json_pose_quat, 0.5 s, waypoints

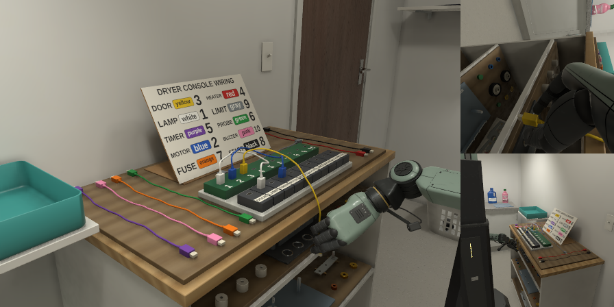R 103 -397 749, -8 -69 -72, 100 -9 -3, 15, tips 19 32 149, 20 80 150, 8 52 90, -13 48 80. Base. Camera 884 -50 1267, -73 -60 -32, -63 77 0
{"arm": {"position": [0.103, -0.397, 0.749], "rotation": [0.241, 0.681, 0.631, -0.284], "gripper": 0.015, "thumb": [0.019, 0.032, 0.149], "index": [0.020, 0.080, 0.150], "middle": [0.008, 0.052, 0.090], "ring": [-0.013, 0.048, 0.080]}, "base": [0.000, 0.000, 0.000]}

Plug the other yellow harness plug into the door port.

{"arm": {"position": [0.104, -0.397, 0.749], "gripper": 0.004, "thumb": [0.019, 0.039, 0.149], "index": [0.022, 0.070, 0.150], "middle": [0.007, 0.052, 0.089]}}
